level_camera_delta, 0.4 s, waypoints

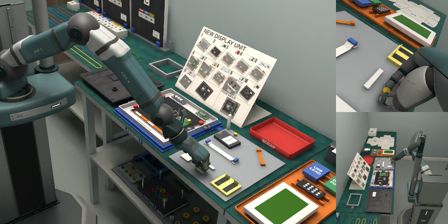R 152 879 1061, 22 95 24, 74 0 -67, 4, tips 16 32 124, 16 59 126, 7 43 74. Base. Camera 900, 2 53 85, 100 -4 0

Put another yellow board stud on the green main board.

R498484503500500500496t500507499i500499500m500500496 B500500500
